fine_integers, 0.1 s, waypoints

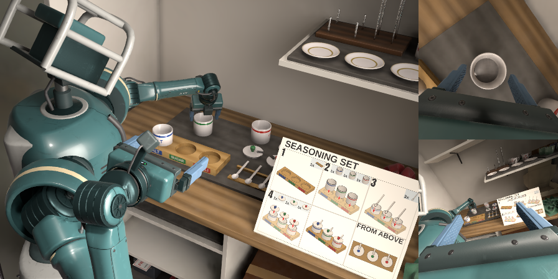R 278 -225 569, 45 88 -15, 88 -47 -11, 110. L 344 714 86, -8 44 -90, 98 17 0, 87. Base. Camera 320 -978 1089, 2 84 -55, 100 0 4
27764,-22495,56942,-17137,-9243,-13756,11000,34449,71398,8623,-17739,-21125,-4182,8680,0,0,0

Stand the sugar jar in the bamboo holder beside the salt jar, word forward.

27778,-22497,56903,-17135,-9245,-13755,11000,34358,72291,6254,-17735,-21212,-4344,8680,-13,-45,0
